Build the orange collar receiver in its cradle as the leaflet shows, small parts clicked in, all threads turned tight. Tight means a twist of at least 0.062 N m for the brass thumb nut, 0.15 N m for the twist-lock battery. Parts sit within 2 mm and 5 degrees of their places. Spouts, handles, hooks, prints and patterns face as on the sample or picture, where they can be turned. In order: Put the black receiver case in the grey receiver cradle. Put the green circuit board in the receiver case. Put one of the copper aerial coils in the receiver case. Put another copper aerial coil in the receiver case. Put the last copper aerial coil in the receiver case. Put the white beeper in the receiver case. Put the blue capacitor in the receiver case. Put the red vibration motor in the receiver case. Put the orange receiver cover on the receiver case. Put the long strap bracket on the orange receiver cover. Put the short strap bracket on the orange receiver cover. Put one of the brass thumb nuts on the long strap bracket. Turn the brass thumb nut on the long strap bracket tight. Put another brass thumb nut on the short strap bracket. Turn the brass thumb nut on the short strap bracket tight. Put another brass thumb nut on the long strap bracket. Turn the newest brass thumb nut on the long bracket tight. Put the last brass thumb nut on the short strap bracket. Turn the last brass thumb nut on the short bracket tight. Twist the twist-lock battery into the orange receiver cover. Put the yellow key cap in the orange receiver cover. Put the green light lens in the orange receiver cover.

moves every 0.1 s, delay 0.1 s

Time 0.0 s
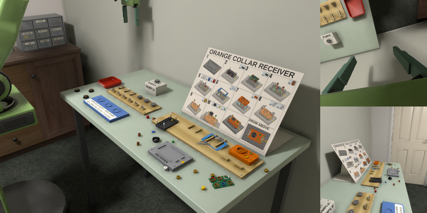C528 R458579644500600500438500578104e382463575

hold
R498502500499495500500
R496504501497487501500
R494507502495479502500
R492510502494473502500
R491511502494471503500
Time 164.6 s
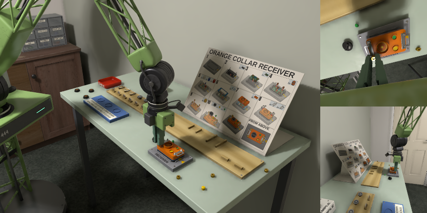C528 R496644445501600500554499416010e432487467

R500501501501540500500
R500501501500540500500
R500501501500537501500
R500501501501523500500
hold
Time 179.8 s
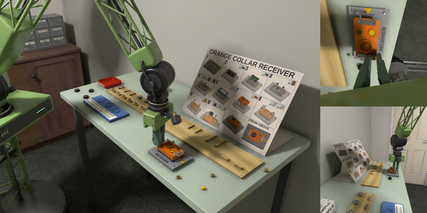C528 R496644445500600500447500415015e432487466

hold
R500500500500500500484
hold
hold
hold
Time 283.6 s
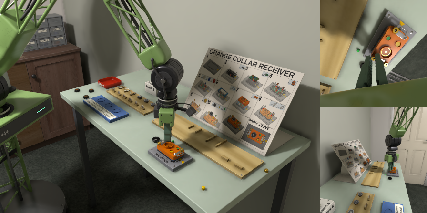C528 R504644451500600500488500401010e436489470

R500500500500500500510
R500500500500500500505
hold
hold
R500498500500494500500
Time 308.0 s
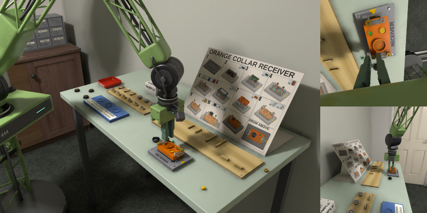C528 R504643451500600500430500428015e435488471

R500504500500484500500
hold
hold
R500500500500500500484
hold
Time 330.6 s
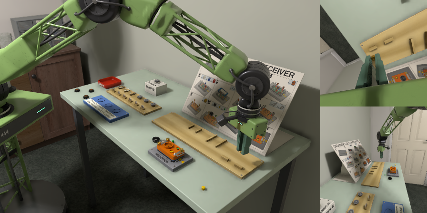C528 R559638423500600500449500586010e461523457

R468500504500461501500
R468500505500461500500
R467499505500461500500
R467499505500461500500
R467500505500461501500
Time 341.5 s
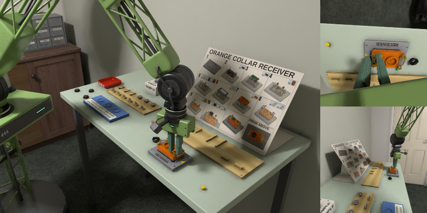C528 R509643431500600500413500548015e437494459

R500500500500459500500
R500500500500459500500
R500500500500459500500
R500500500500459500500
R500500500500460500500
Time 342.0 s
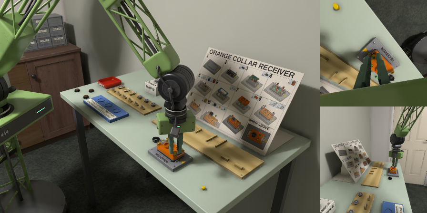C528 R509643431500600500403500475015e437494459

R500501500500461500500
R500504500500465500500
R500506500500472500500
R500504500500484500500
hold
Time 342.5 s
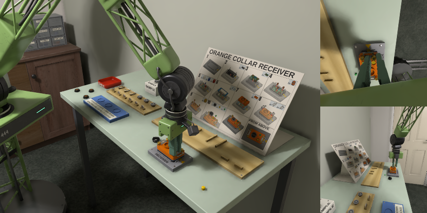C528 R509644431500600500440500420015e438495459

hold
hold
R500500500500500500484
hold
hold
hold
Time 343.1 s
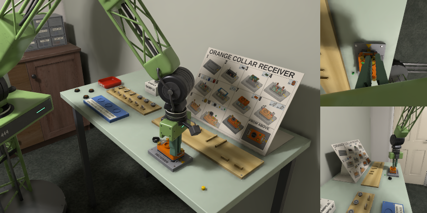C528 R509644431500600500444500417011e438495459

R500500500500503500500
R500500500500516500500
R500500500500531500500
R500500500500538500500
R500500500500539500500
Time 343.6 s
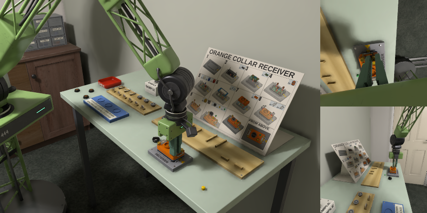C528 R509644431500600500426500433010e438495459

R500500500500539500500
R500500500500539500500
R500500500500539500500
R500500500500540500500
R500500500500540500500
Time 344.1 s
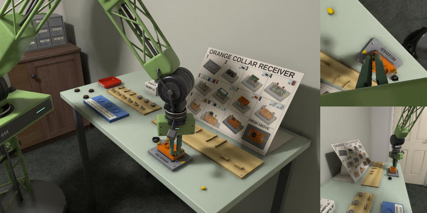C528 R509644430500600500400500500010e438495458

R500500500500539500500
R500500500500539500500
R500500500500539500500
R500500500500539500500
R500500500500539500500
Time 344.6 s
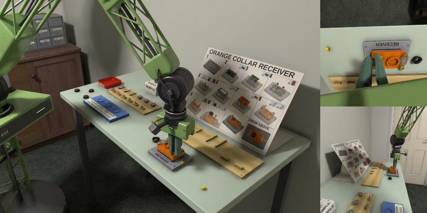C528 R509644431500600500426500567010e438495458

R500500500500540500500
R500500500500540500500
R501500500500539500500
R501500500500539500500
R500500500500539500500
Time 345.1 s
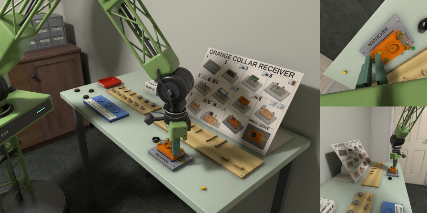C528 R509645431500600500490500600010e438495458

R500500500500539500500
R500500500500539500500
R500500500500540500500
R500500500500540500500
R500500500500539500500
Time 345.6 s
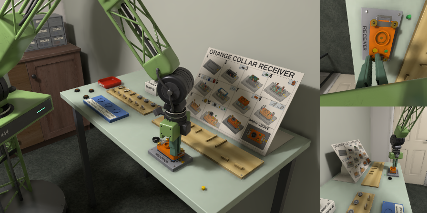C528 R509645431500600500560500580010e438495459

R500500500500539500500
R500500500500539500500
R500500500500539500500
R500500500500539500500
R500500500500540500500
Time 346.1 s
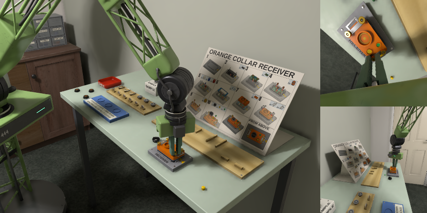C528 R509645431500600500598500520010e438495459

R500500500500540500500
R500500500500539500500
R500500500500539500500
R500500500500539500500
R500500500500539500500
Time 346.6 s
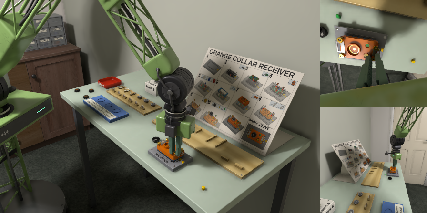C528 R509645431500600500586500448010e438495459

R500500500500539500500
R500500500500540500500
R500500500500540500500
R500500500500539500500
R500500500500539500500
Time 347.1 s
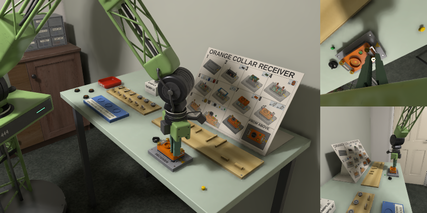C528 R509645431500600500529500404010e438495459

R500500500500537500500
R500500500500523500500
hold
R500500500500501500500
hold
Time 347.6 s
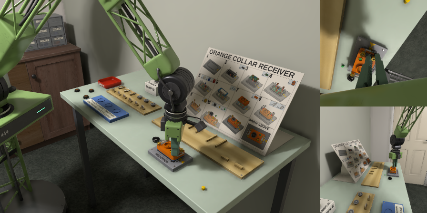C528 R509645430500600500480500402010e438495459

R500500500500500500510
R500500500500500500505
R500499500
hold
R500499500500498500500
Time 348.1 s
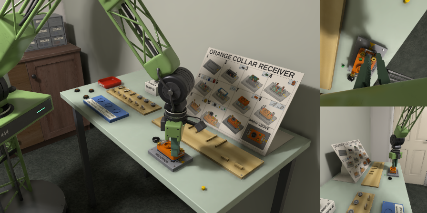C528 R509644430500600500479500402015e438495459

R500497500500489500500
R500495500500478500500
R500496500500468500500
R500499500500462500500
R500500500500460500500
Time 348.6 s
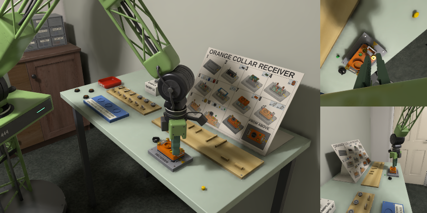C528 R509643430500600500516500401015e437494459

R500500500500459500500
R500500500500459500500
R500500500500459500500
R500500500500459500500
R500500500500460500500
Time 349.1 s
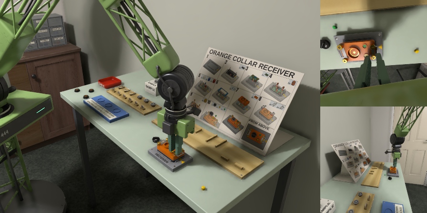C528 R509643430500600500580500440015e437494459

R500500500500460500500
R500500500500459500500
R500500500500459500500
R500500500500459500500
R500500500500459501500
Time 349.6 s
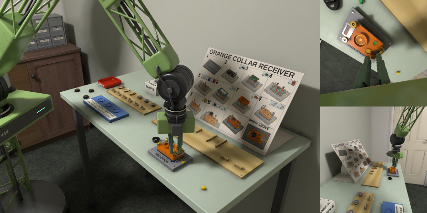C528 R509643430500600500599500512015e437494459

R500500500500460501500
R500500500500460500500
R500500500500459500500
R500500500500459500500
R500500500500459500500
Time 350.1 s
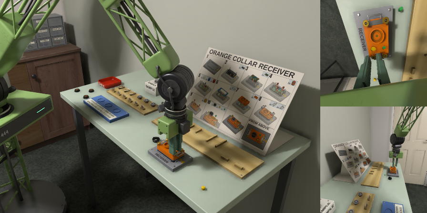C528 R509643430500600500564500577015e437494459

R500500500500459500500
R500500500500459500500
R500500500500460500500
R500500500500460500500
R500500500500459500500
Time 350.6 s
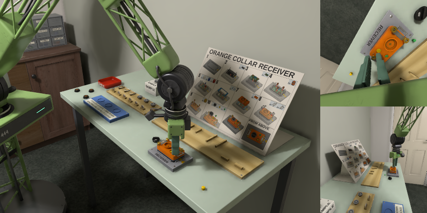C528 R509643430500600500493500600015e437494459

R500500500500459500500
R500500500500459500500
R500500500500459500500
R500500500500460500500
R500500500500460500500
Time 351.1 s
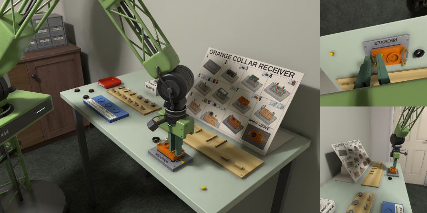C528 R509643430500600500426500567015e437494459

R500500500500459500500
R500500500500459500500
R500500500500459500500
R500501500500459500500
R500500500500459500500
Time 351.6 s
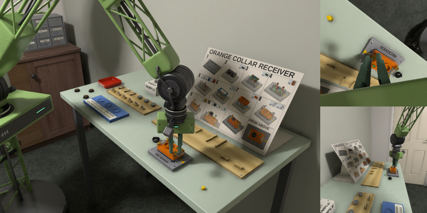C528 R509643430500600500400500497015e437494459

R500500500500460500500
R500500500500460500500
R500500500500460500500
R500503500500465500500
R500506500500472500500
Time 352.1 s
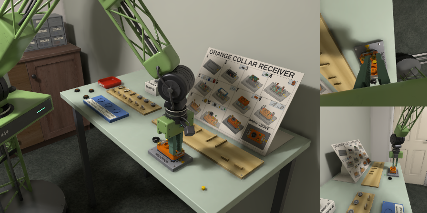C528 R509643430500600500428500430015e437494459

R500505500500484500500
hold
hold
hold
R500500500500500500485
hold
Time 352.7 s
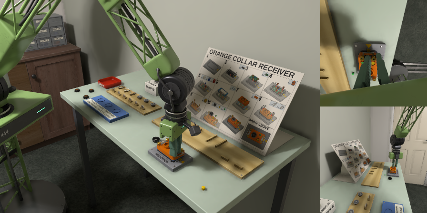C528 R509644430500600500443500417015e438495458

hold
hold
R500500500500503500500
R500500500500516500500
R500500500500531500500
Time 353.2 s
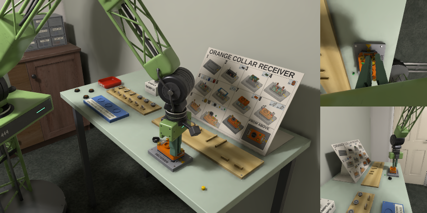C528 R509645430500600500440500420010e438495458

R500500500500538500500
R500500500500539500500
R500500500500539500500
R500500500500539500500
R500500500499540500500
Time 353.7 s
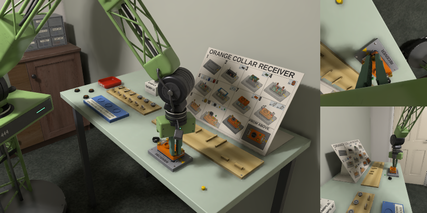C528 R509645430500600500402500478010e438495458

R500500500499540500500
R500500500500539500500
R500500500500539500500
R500500500500539500500
R500500500500539500500
